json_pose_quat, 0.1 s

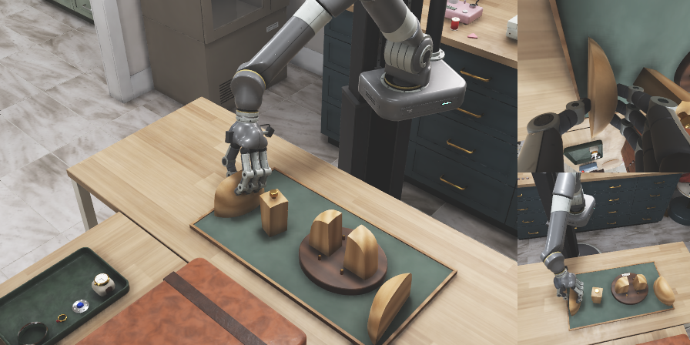R 292 -599 91, 35 -22 -91, 87 43 23, 35, tips 0 -33 175, 30 25 178, 0 26 178, -30 21 178. Base. Camera 1592 -913 1198, -75 21 -62, 29 96 -3
{"arm": {"position": [0.292, -0.599, 0.091], "rotation": [0.210, 0.534, 0.819, 0.002], "gripper": 0.035, "thumb": [0.000, -0.033, 0.175], "index": [0.030, 0.025, 0.178], "middle": [0.000, 0.026, 0.178], "ring": [-0.030, 0.021, 0.178]}, "base": [0.000, 0.000, 0.000]}

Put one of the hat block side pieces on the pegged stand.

{"arm": {"position": [0.292, -0.600, 0.104], "rotation": [0.210, 0.541, 0.815, 0.000], "gripper": 0.020, "thumb": [0.000, -0.002, 0.164], "index": [0.030, 0.009, 0.172], "middle": [0.000, 0.010, 0.173], "ring": [-0.030, 0.006, 0.172]}}
